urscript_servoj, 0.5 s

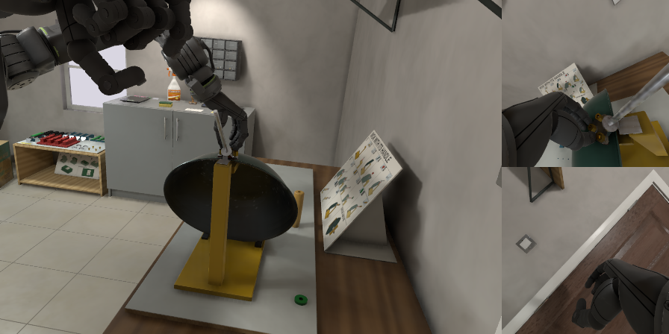R joints 84 63 -56 113 42 -65 50, 602 -279 509, 64 0 -77, 77 0 64, 11, tips 14 23 91, 14 56 92, 5 36 62, -8 34 55, -17 33 50. L joints 122 42 -123 107 72 -73 94, 563 215 315, -1 0 -100, -88 -47 1, 11, tips 12 -27 105, 17 -51 105, 3 -51 105, -10 -52 102, -24 -54 92. Torso joints 784. Base. Camera 701 -532 538, -11 94 -33, 99 15 8
servoj([1.4700, 1.1026, -0.9710, 1.9767, 0.7317, -1.1309, 0.8751]) # right
rq_move(221) # right
set_thumb([0.014, 0.023, 0.091]) # right
set_index([0.014, 0.056, 0.092]) # right
set_middle([0.005, 0.036, 0.062]) # right
set_ring([-0.008, 0.034, 0.055]) # right
set_little([-0.017, 0.033, 0.050]) # right
servoj([2.1364, 0.7349, -2.1482, 1.8651, 1.2574, -1.2801, 1.6412]) # left
rq_move(219) # left
set_thumb([0.012, -0.027, 0.105]) # left
set_index([0.017, -0.051, 0.105]) # left
set_middle([0.003, -0.051, 0.105]) # left
set_ring([-0.010, -0.052, 0.102]) # left
set_little([-0.024, -0.054, 0.092]) # left
set_torso([0.784])
set_base([0.000, 0.000, 0.0000])

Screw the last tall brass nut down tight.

servoj([1.4719, 1.1015, -0.9706, 1.9764, 0.7327, -1.1327, 0.8743]) # right
set_index([0.015, 0.055, 0.092]) # right
set_little([-0.018, 0.033, 0.050]) # right
servoj([2.1488, 0.7958, -2.1621, 1.8902, 1.2461, -1.1497, 1.4408]) # left
rq_move(252) # left
set_thumb([0.013, -0.035, 0.103]) # left
set_index([0.017, -0.047, 0.105]) # left
set_middle([0.003, -0.046, 0.105]) # left
set_ring([-0.010, -0.043, 0.102]) # left
set_little([-0.023, -0.044, 0.092]) # left
set_base([0.000, 0.000, 0.0002])
